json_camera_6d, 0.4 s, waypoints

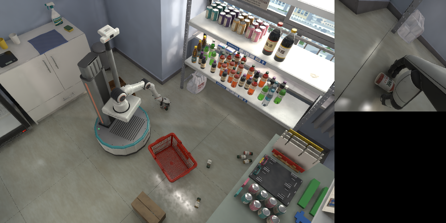R -35 -66 2895, -2 69 72, 78 -44 45, 76, tips 22 20 176, 33 122 177, 9 113 177, -14 57 88, -31 57 79. Base. Camera 2333, 1 -59 -81
{"arm": {"position": [-0.035, -0.066, 2.895], "rotation": [-0.629, -0.570, 0.529, 0.777, -0.441, 0.448], "gripper": 0.076, "thumb": [0.022, 0.020, 0.176], "index": [0.033, 0.122, 0.177], "middle": [0.009, 0.113, 0.177], "ring": [-0.014, 0.057, 0.088], "little": [-0.031, 0.057, 0.079]}, "base": [0.000, 0.000, 0.000]}

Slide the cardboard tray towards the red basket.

{"arm": {"position": [-0.034, -0.119, 2.823], "rotation": [-0.630, -0.569, 0.529, 0.777, -0.440, 0.451], "gripper": 0.073, "thumb": [0.022, 0.020, 0.176], "index": [0.033, 0.114, 0.178], "middle": [0.009, 0.114, 0.177], "ring": [-0.014, 0.057, 0.093], "little": [-0.030, 0.057, 0.083]}, "base": [0.000, 0.000, 0.000]}
